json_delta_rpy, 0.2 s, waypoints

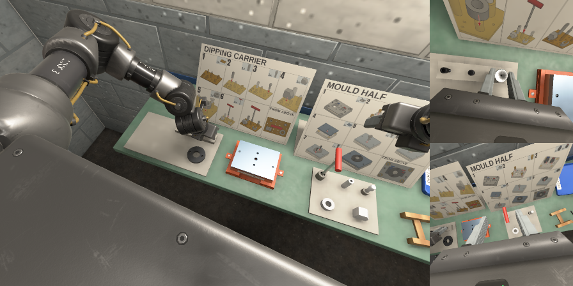R 510 -200 364, 57 3 -82, 6 -100 0, 60. L 525 247 62, 48 -2 -87, -4 -100 0, 27. Base. Head 25 58. Camera 112 28 731, 48 22 -85, 42 -91 0

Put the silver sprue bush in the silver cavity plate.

{"right": {"position": {"x": 0.2, "y": 0.8, "z": 0.3}, "rotation": {"roll": -0.1, "pitch": 0.2, "yaw": 0.0}}, "left": {"position": {"x": 0.5, "y": 0.8, "z": 0.9}, "rotation": {"roll": 0.2, "pitch": -0.2, "yaw": 0.0}, "grip": 0.14}, "base": {"forward": 0.6, "left": 0.0, "turn_left": 0.0}, "head": {"pan": -0.1, "tilt": 0.0}}
